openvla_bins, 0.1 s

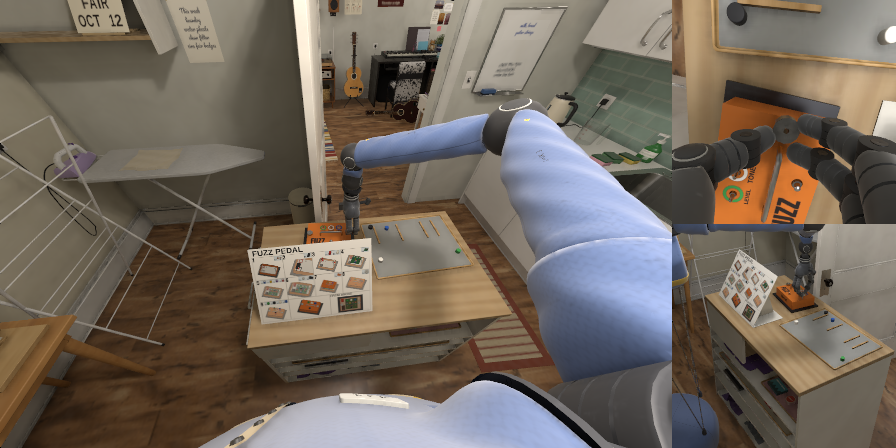R 62 16 1022, 1 68 73, 18 72 -67, 15, tips 0 -20 176, 15 22 179, -15 14 176. Base. Camera 867, 0 -68 -73

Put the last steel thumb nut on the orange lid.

126 129 129 128 128 128 1 128 128 128 128 128 128 128 128 128 128 128 128
